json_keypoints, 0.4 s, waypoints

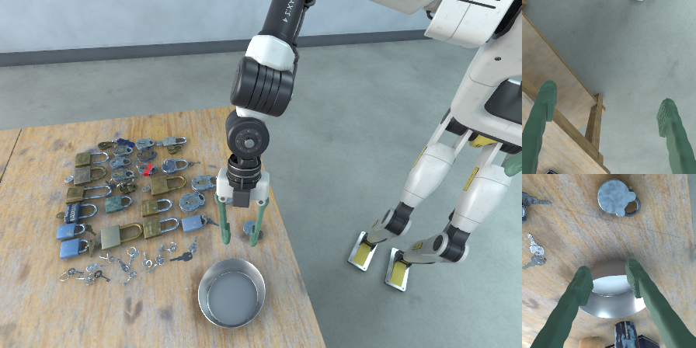R 662 -498 89, 30 15 -94, -45 89 0, 42. L 430 -58 344, 0 0 -100, 0 100 0, 124. Camera 896 -347 655, -57 -28 -78, -51 86 6
{"right": {"points": [626.0, -516.4, 201.6, 676.6, -526.0, 88.9, 648.4, -470.4, 88.7]}, "left": {"points": [429.7, -57.9, 463.5, 429.6, 14.1, 343.5, 429.7, -129.9, 343.6]}}

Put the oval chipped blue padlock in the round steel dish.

{"right": {"points": [602.6, -538.9, 198.5, 655.3, -527.1, 85.8, 599.5, -484.7, 85.9]}, "left": {"points": [429.8, -57.9, 463.5, 429.7, 14.0, 343.5, 429.8, -130.0, 343.5]}}
